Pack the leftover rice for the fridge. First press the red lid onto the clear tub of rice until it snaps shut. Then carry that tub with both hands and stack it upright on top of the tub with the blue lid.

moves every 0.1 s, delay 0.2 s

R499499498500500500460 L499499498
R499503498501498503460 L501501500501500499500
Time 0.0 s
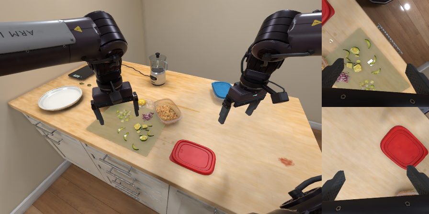C542 R573593339500600500406500465110e608504273 L471593338500600500406500465110e433515273

R498509498503495506460 L504504504503500496500
R498513497505493510460 L507506507505500494500
R496516497506491512460 L509507509505500493500
R495518497506490513460 L510508511506501492500
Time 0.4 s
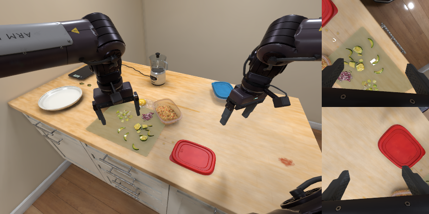C542 R573597339490599504409493459078e614509270 L473595340505600504406506465110e430517273

R496518497506490513460 L510509513507501491500
R494519497506489513500 L510509513507500491500
R491520498507489512500 L510508512507500491500
R488523500508489511500 L510508512507500491500
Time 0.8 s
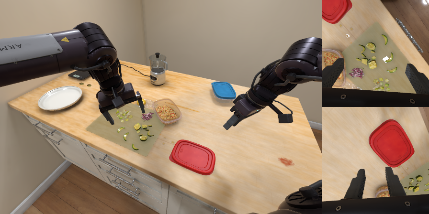C542 R570605338469595509420480444024e623520264 L477599346518598513408521467110e423523274

R485527503509487509500 L510509512507500491500e488521504
R479530506509486505500 L510509512507500491500e489522504
R474532510509486500500 L510509513507501491500e490521503
R472530512508487496500 L509508512506501492500e492521503
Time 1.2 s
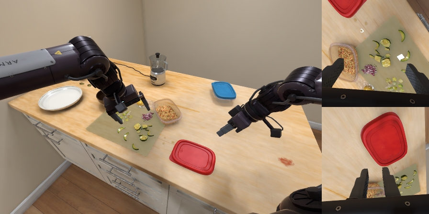C542 R563618340455588513436478426024e626528267 L482603353531592523412537470110e417531275

R473525512507489493500 L508507511506500492500e493522503
R475521511507491492500 L509507510506500492500e493523502
R481520509506493493500 L509506509506500492500e494522502
R487520506504494495500 L509506510507500492500e495518501
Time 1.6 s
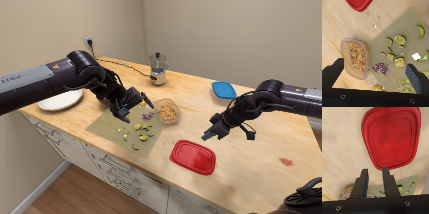C542 R551630346460590515449492414024e628548281 L487607358542585531417550475110e414540275

R493520502503495497500 L509506509506500493500e497516501
R496520499503496499500 L508505508505501494500
R499520498503497500500 L505503506504501495500
R500516499502498501500 L503502504503500496500
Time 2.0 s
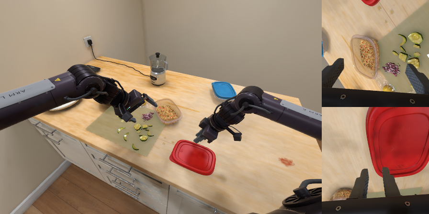C542 R547639348463591517456499410024e626567285 L491610363551577538423560481110e411548275

R500508499
L500500499
hold
hold
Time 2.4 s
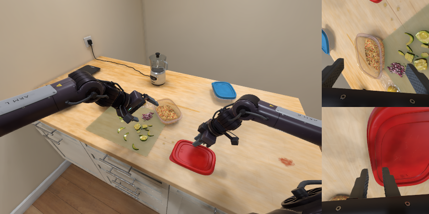C542 R547644349462591518458500409024e626568284 L492611365553575540425563482110e411550275

hold
R500499498
R500498497 L499499497
R500498496500499500500
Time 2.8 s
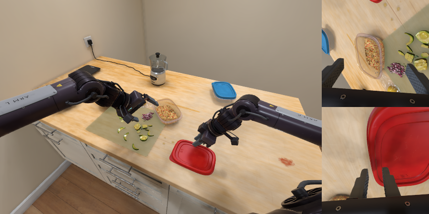C542 R547644349462591518458500409024e626568284 L492611365553575540425563482110e411550275

hold
hold
hold
R500500499
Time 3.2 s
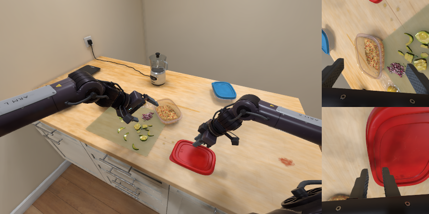C542 R547644348462591517459500409024e626567284 L492611364553575540425563482110e411550275

R501502498
R501504498
R501504498
R500504498
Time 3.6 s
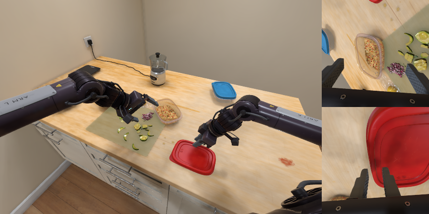C542 R548645348461591517459500409024e626567284 L492611364553575540425563482110e411550275

R500504498
R500504499
R500504499
R500504498501500500495
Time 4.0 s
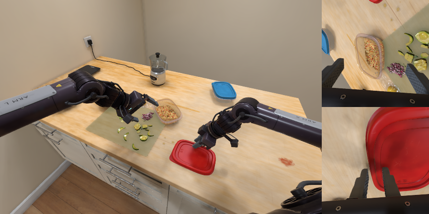C542 R548647348461591517459500409024e626569284 L492611364553575540425563482110e411550275

R500499498500500500500
hold
hold
hold
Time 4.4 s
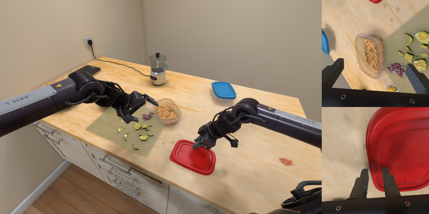C542 R548647348461591517459499409024e626568284 L492611365553575540425563482110e411550275

R500499498500500500495
hold
R500497499501500500495
R500493499
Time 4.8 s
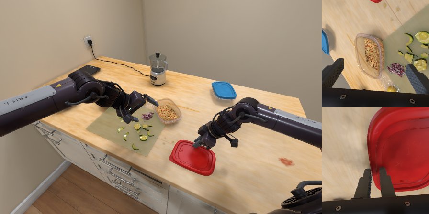C542 R548647348461591517459499409014e626569284 L492611364553575540425563482110e411550275

R500487498500500500497
R499480498
R499481498
R500490498
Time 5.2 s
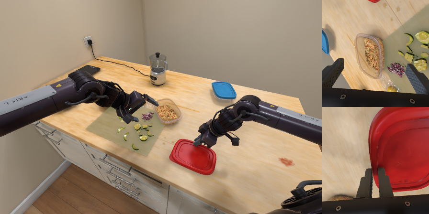C542 R548642348461591517459499409010e626566284 L492611364553575540425563482110e411550275

hold
hold
R497487507500503499500
R493474517500506499500
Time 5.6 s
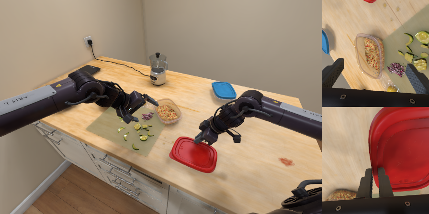C542 R548640348461591517459499409010e626564284 L492611364553575540425563482110e411550275

R490469525500509499500
R488470531500511499500e475526530
R485477538500513499500e470515536
R483486543500515499500e468505538
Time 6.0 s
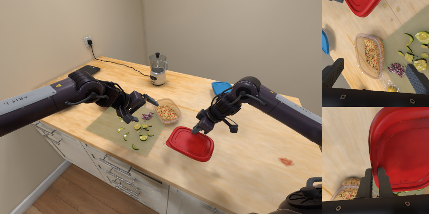C542 R544628359465591522447500415010e619577293 L492611364553575540425563482110e411550275

R482492546501516498500e467498537
R483495547501517498500e465495535
R482497547500517499500e463490533
R483498546500517499500e463484530
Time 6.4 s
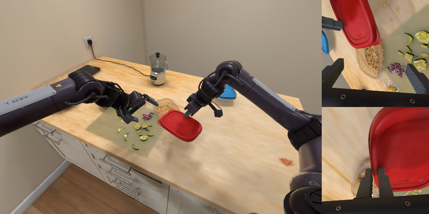C542 R536624379473592529428501430010e604576308 L492610364553575540425563482110e411550275

R485499542501516498500e464482526
R487500536501513499500e467483521
R490503528501510500500e472489515
R493506521501508500500
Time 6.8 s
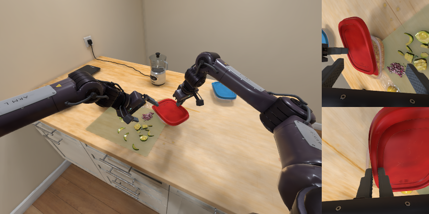C542 R529624398482593533414502448010e589569320 L492611364553575540425563482110e411550275

R495509516501507499500
R495509513501505499500
R496505508501503500500
hold
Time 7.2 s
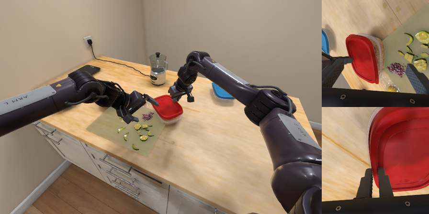C542 R527628407487593536410504458010e580568323 L492610364553575540425563482110e411550275

R500499498
hold
hold
R499503499
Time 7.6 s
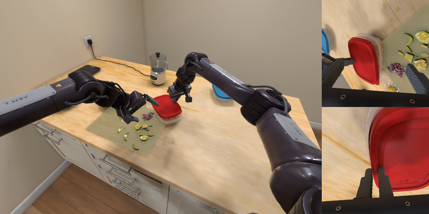C542 R527629408487592536409504459010e580568323 L492610364553575540425563482110e411550275

R500507500500500501500
R502506499
R505503497501500501500
R504501496501499502500
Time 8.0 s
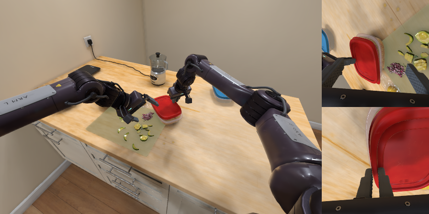C542 R527631408486592536409503459010e580569323 L492610364553575540425563482110e411550274

R503501497501500502500
R501501498501500502500
R500503498501500502500
R500503498501500502500
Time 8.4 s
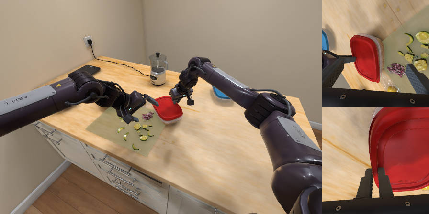C542 R528632408483591537409501458010e584571322 L492610364553575540425563482110e411550275

R499502498501500501512
R499500498501500501500
hold
hold
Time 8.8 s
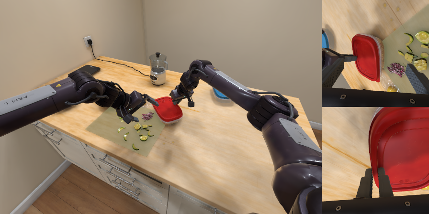C542 R528634408482590539409499458010e585572321 L492610364553575540425563482110e411550275

hold
hold
R499498498
R499490497
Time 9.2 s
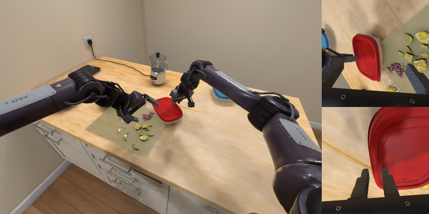C542 R528634408481590539409499458022e585572321 L492610364553575540425563482110e411550275

R498481497
R490483493502501500500
R479491489504501501500
R473497486504501501500
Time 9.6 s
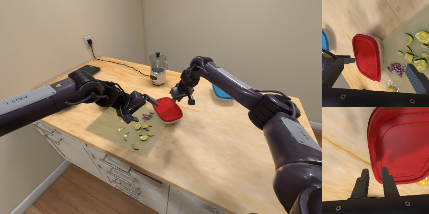C542 R526628407481590540409499459022e586571321 L492610364553575540425563482110e411550275

R471499485504502501500
R478506488503502501500
R488512493
R495509496501500500500
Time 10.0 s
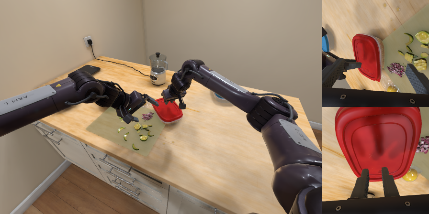C542 R516629402481587545408500461022e585574321 L492610364553575540425563482110e411550275

hold
hold
hold
hold
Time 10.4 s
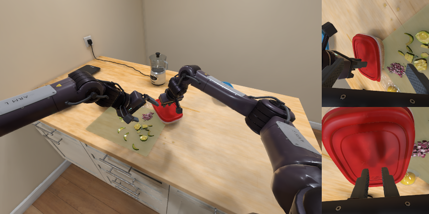C542 R514632401481587546408501461022e585575320 L492610364553575540425563482110e411550275

hold
R500502499
R500510499
R500514499
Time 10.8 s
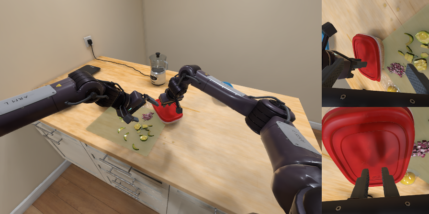C542 R514632401481587546408501461022e585575320 L492610364553575540425563482110e411550275

R500511498
R500511498
R500514498
R500517498
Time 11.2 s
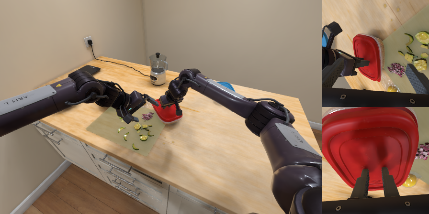C542 R514635402480586547408500461022e585577321 L492610365553575540425563482110e411550276

R500520498
R500522498
R500524498
R500525498
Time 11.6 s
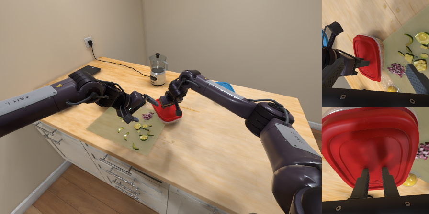C541 R514635404480585548408500461022e584577322 L492610365553574540425563482110e411550277

R500526498
hold
hold
hold
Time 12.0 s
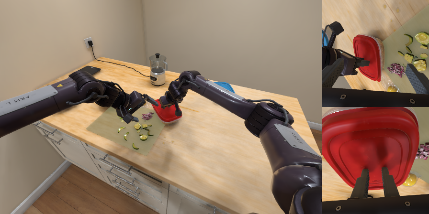C541 R514635404480585549408500461022e584577322 L491610366553574540425563482110e411550278

R500527498
hold
hold
R501511498498500499500
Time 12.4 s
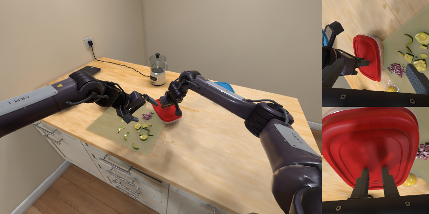C541 R514635404480585549408500461022e584577323 L491610366553574540425563482110e411550278

R503497500500501499506
R513483505503502500500
R526473510505503501500
R539474512506504501500
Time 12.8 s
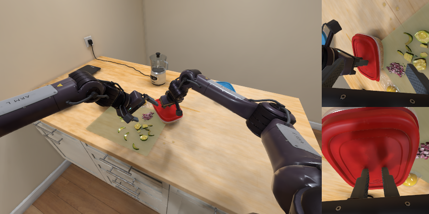C542 R517632403481584550407501463022e588576318 L492611364553575540425563482110e412550274

R546482515506505501500
R546489519505505501500 L499499497
R544491521505504502500e515494492 L498501500
R545493521505504501500e516493491
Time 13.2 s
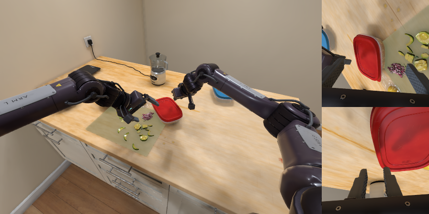C542 R535624411483579558405502470028e597573315 L492610364553575540425563482110e411550275

R546494520506504501500e513495492
R546495519506505501500
R547496519505505501500
R546498519505504502500
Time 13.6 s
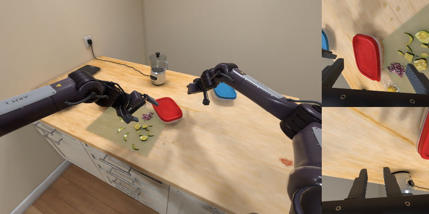C542 R556622421486574565403502476028e605571310 L492611364553575540425563482110e411550275

R545500520506504502500
R546502520506504501500
R546503519506504501500
R543504517505504501500
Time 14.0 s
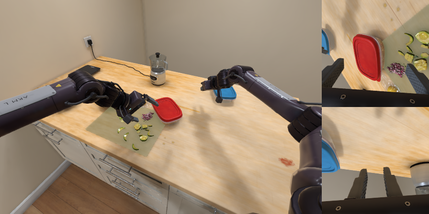C542 R577622431488568572402501482028e607571308 L492611364553575540425563482110e411550275

R538505515505504501500
R527508511504503501500
R515514505503502501500
R506517501
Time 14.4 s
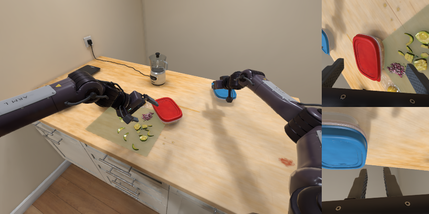C542 R594626438491563577401501488028e605573309 L492611364553575540425563482110e410550275

R502517499501501500500
R499510498
hold
hold
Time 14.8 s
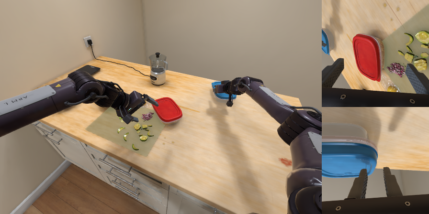C542 R596633439491562578401500489028e603576309 L492611364553575540425563482110e410550274

hold
hold
hold
hold
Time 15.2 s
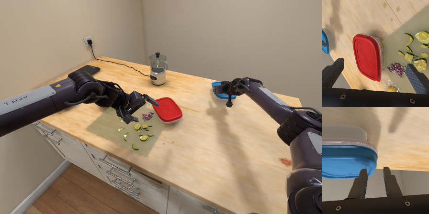C542 R596633439491562578401500489028e603576309 L492611364553575540425563482110e410550275

R498499497
hold
hold
hold
